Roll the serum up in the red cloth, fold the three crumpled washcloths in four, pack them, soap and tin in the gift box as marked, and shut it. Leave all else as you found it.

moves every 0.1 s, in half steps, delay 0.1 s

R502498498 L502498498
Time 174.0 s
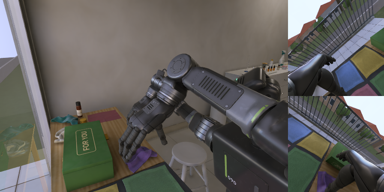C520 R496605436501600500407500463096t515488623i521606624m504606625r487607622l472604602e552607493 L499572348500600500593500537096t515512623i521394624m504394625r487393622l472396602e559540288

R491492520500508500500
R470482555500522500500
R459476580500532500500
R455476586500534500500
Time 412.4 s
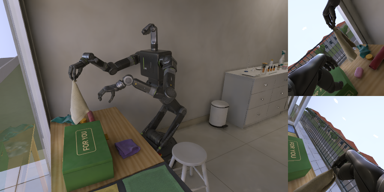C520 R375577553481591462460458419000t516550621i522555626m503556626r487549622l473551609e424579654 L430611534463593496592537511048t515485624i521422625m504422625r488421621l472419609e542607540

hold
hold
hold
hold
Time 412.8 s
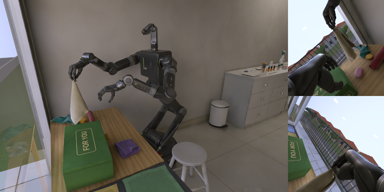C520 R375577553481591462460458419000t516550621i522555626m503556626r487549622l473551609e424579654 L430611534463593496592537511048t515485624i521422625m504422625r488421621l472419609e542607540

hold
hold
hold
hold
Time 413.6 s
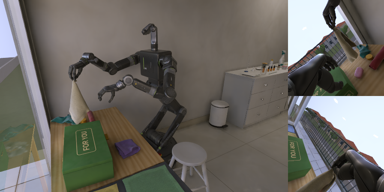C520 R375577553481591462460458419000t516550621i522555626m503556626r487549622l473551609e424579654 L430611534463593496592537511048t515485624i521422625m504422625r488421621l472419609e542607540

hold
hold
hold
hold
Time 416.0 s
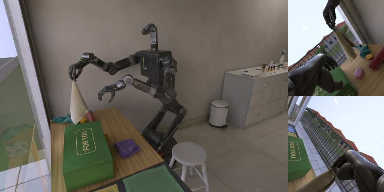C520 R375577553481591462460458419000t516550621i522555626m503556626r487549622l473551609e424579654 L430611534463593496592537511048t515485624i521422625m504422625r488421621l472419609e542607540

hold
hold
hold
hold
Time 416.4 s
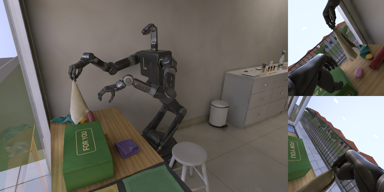C520 R375577553481591462460458419000t516550621i522555626m503556626r487549622l473551609e424579654 L430611534463593496592537511048t515485624i521422625m504422625r488421621l472419609e542607540

hold
hold
hold
hold
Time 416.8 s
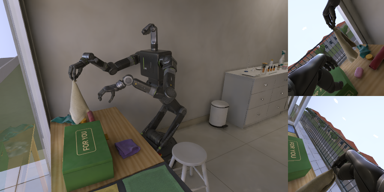C520 R375577553481591462460458419000t516550621i522555626m503556626r487549622l473551609e424579654 L430611534463593496592537511048t515485624i521422625m504422625r488421621l472419609e542607540

hold
hold
hold
hold
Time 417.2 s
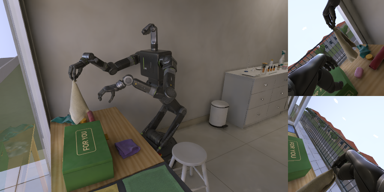C520 R375577553481591462460458419000t516550621i522555626m503556626r487549622l473551609e424579654 L430611534463593496592537511048t515485624i521422625m504422625r488421621l472419609e542607540

hold
hold
R514498509510500512500 L506500500500502500500
R529500517519500521500 L512504498500504502500
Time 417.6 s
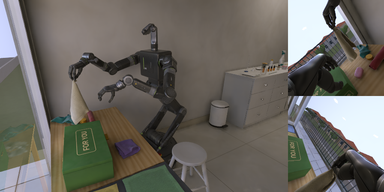C520 R375577553481591462460458419000t516550621i522555626m503556626r487549622l473551609e424580654 L430611534463593496592537510048t515485624i521422625m504422625r488421621l472419609e542607540

R535500521523500525500 L518506495500506502500
R533502521523502525500 L518506495500506502500
R533502521525500525500 L516506495500506502500
R533504521525500525500 L514506495500506502500
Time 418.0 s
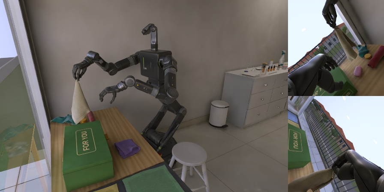C520 R381578558464590478467465412000t515550621i522555626m503556626r487549622l473551609e423581656 L434613533461592498592539507048t515485624i521422625m504422625r488421621l472419609e547606539

R533502521525500525500 L514504495498506502500
R533502519523500525500 L516506495498506502500
R533502521523500525500 L516506495500506502500
R533502521523500525500 L516504497500506502500
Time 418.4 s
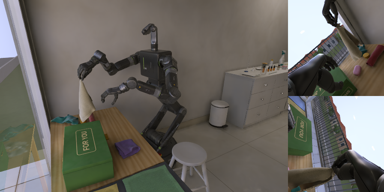C520 R387579562447584494473476407000t515550621i522555626m503556626r487549622l473551609e423581656 L437615531460592499592540502048t515485624i521422625m504422625r488421621l472419609e551606539

R531502521523500525500 L516506497500506502500
R531504521523500523500 L516506495500506502500
R531504521525502525500 L514506495500506502500
R533504519525502525500 L514506495500506502500
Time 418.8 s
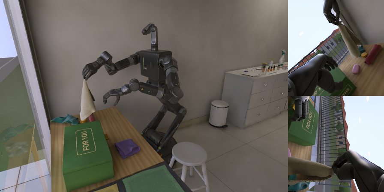C520 R394580567432573507476487404000t515550620i522555626m503556626r487549622l473551609e423581656 L440616530459591501591541498048t515485624i521422625m504422625r488421621l472419609e555606539

R533504519523500525500 L516506495500504502500
R529504519521500521500 L516504495500504502500
R519502515513500514500
hold
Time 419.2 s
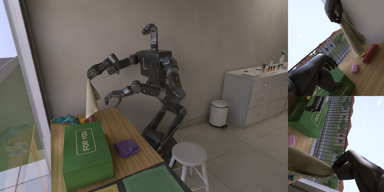C520 R399581570421558518477499403000t515550620i522555626m503556626r487549622l473551609e423580655 L443618529457590503590543495048t515485624i521422625m504422625r488421621l472419609e558605539

R500500504502500500500
hold
hold
hold
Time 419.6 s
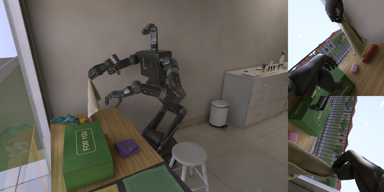C520 R400581571420557519477500403000t515550620i522555626m503556626r487549622l473551609e423580655 L443618529457590503590543495048t515485624i521422625m504422625r488421621l472419609e558605539

hold
hold
hold
hold
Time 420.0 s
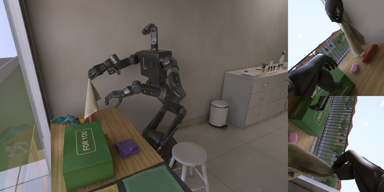C520 R400581571420557519477500403000t515550620i522555626m503556626r487549622l473551609e423580655 L443618529457590503590543495048t515485624i521422625m504422625r488421621l472419609e558605539

hold
hold
hold
hold
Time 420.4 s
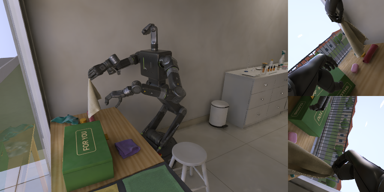C520 R400581571420557519477500403000t515550620i522555626m503556626r487549622l473551609e423580655 L443618529457590503590543495048t515485624i521422625m504422625r488421621l472419609e558605539

hold
hold
hold
hold
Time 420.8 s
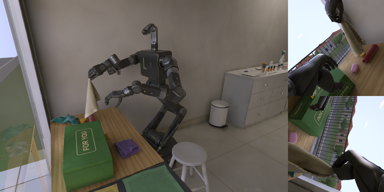C520 R400581571420557519477500403000t515550620i522555626m503556626r487549622l473551609e423580655 L443618529457590503590543495048t515485624i521422625m504422625r488421621l472419609e558605539

hold
hold
hold
hold
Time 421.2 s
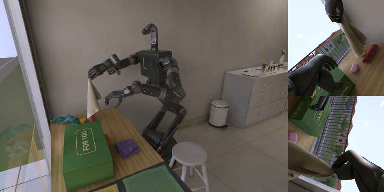C520 R400581571420557519477500403000t515550620i522555626m503556626r487549622l473551609e423580655 L443618529457590503590543495048t515485624i521422625m504422625r488421621l472419609e558605539

hold
hold
hold
hold
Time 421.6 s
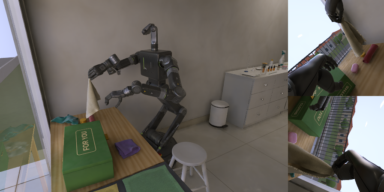C520 R400581571420557519477500403000t515550620i522555626m503556626r487549622l473551609e423580655 L443618529457590503590543495048t515485624i521422625m504422625r488421621l472419609e558605539

hold
hold
hold
hold
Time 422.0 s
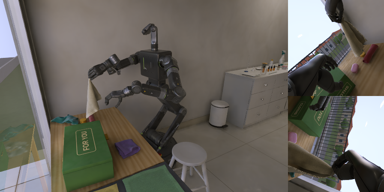C520 R400581571420557519477500403000t515550620i522555626m503556626r487549622l473551609e423580655 L443618529457590503590543495048t515485624i521422625m504422625r488421621l472419609e558605539

hold
hold
hold
hold
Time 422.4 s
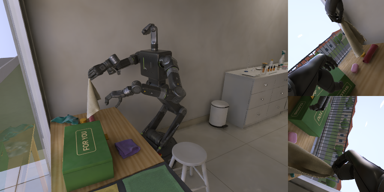C520 R400581571420557519477500403000t515550620i522555626m503556626r487549622l473551609e423580655 L443618529457590503590543495048t515485624i521422625m504422625r488421621l472419609e558605539

hold
hold
hold
hold
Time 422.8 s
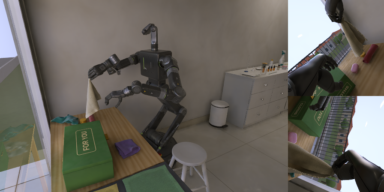C520 R400581571420557519477500403000t515550620i522555626m503556626r487549622l473551609e423580655 L443618529457590503590543495048t515485624i521422625m504422625r488421621l472419609e558605539

hold
hold
hold
hold
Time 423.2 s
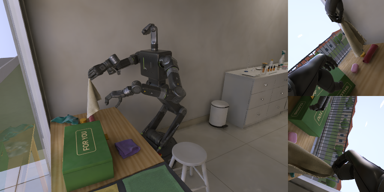C520 R400581571420557519477500403000t515550620i522555626m503556626r487549622l473551609e423580655 L443618529457590503590543495048t515485624i521422625m504422625r488421621l472419609e558605539

hold
hold
hold
hold
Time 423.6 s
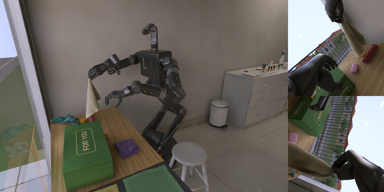C520 R400581571420557519477500403000t515550620i522555626m503556626r487549622l473551609e423580655 L443618529457590503590543495048t515485624i521422625m504422625r488421621l472419609e558605539

hold
hold
hold
hold
